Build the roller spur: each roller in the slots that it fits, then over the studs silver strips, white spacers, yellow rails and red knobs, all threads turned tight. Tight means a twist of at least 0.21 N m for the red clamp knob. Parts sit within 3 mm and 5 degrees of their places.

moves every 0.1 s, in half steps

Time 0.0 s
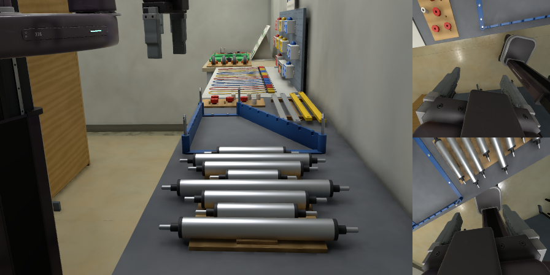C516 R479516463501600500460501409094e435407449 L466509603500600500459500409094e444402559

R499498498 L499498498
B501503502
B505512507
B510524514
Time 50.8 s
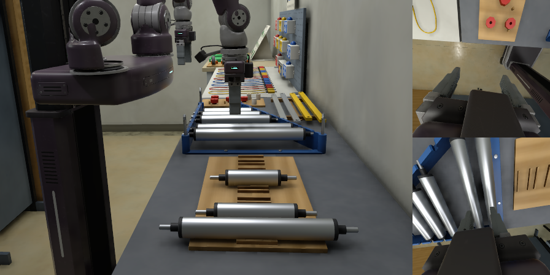C516 R517557506501600501492501400040e482440494 L476541661500600500479500402094e465434613

R500498386
R500498386
R500500386
R500500386
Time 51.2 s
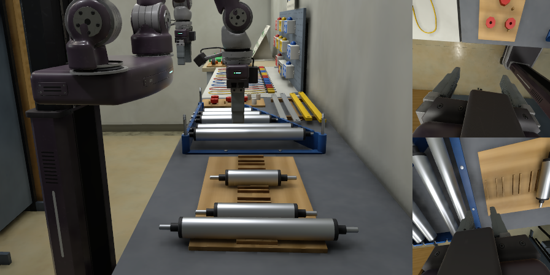C516 R517557479501600501492501400040e483439481 L476541661500600500479500402094e465434613

R500498388
R500498386
R500500386
R500500386
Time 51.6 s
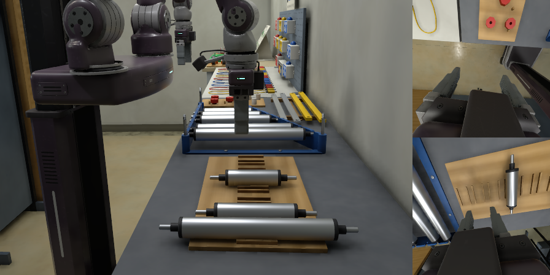C516 R517556455501600501492501400040e482440467 L476541661500600500479500402094e465434613

R500500386
R500500386
R500500386
R500498386
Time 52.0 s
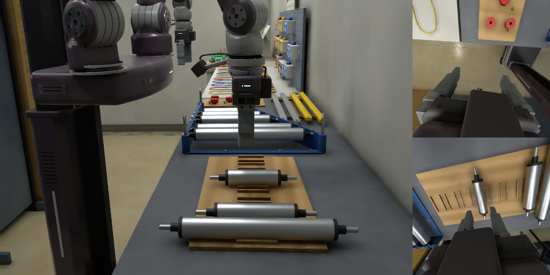C516 R517556431501600500492500400040e481443454 L476540661500600500479500402094e465434613

R500500386
R500500386
R499500392
R499500401
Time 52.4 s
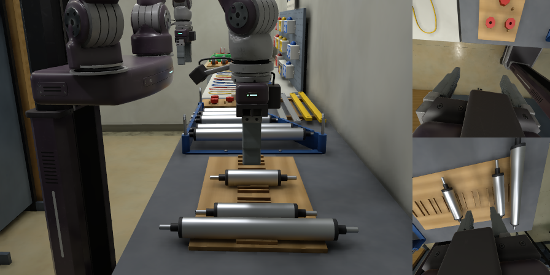C516 R517556408501600500492500400040e481448442 L476540661500600500479500402094e465434613

R500502418
R499506438
R499508463
R499508479
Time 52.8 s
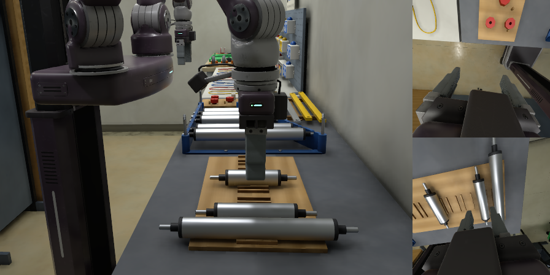C516 R517557397500600500492500400040e481454435 L476540661500600500479500402094e465434613

hold
R499502498
hold
hold
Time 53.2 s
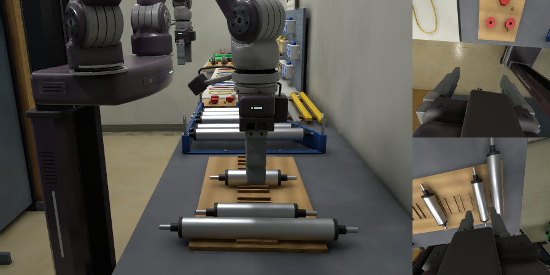C516 R517558396501600499492499400040e481455434 L476540661500600500479500402094e465434613

hold
R500514500
R500530500
R500544500
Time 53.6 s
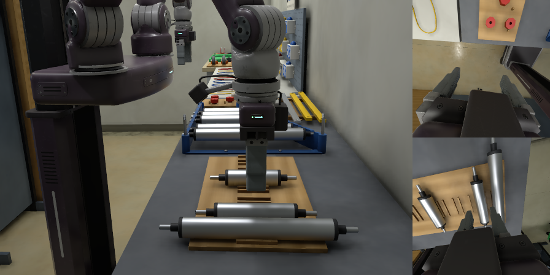C516 R517562396501600499492499400040e482457433 L476540661500600500479500402094e465434613

R498554500
R498554501
R498546501
R500534500
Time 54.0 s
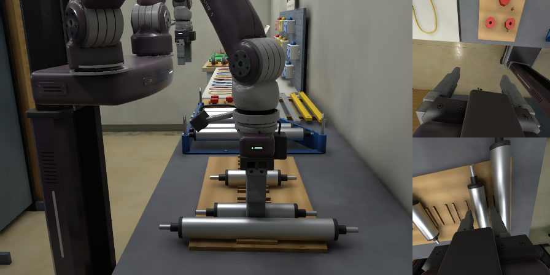C516 R517573396500600499492499400040e484464430 L476540661500600500479500402094e465434613

R500522500
R498510500
R498502500
hold
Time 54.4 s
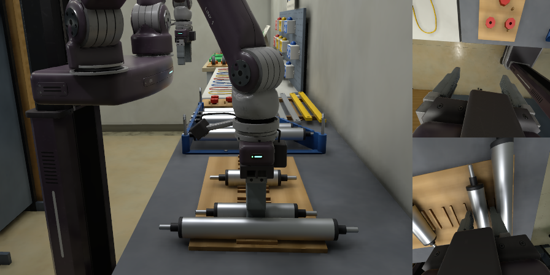C516 R517575396501600499492499400040e485466430 L476540661500600500479500402094e465434613

hold
hold
R500500500500500500460
hold
